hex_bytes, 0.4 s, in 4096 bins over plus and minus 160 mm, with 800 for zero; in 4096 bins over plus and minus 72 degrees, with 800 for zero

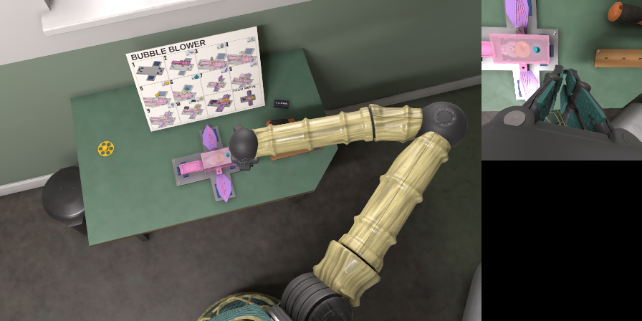R 12 1273 474, 2 98 18, 100 -1 -2, 8. Base. Camera 2141, 0 94 35, 100 0 0

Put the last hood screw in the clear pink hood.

69946B9378497F6691F20800800800
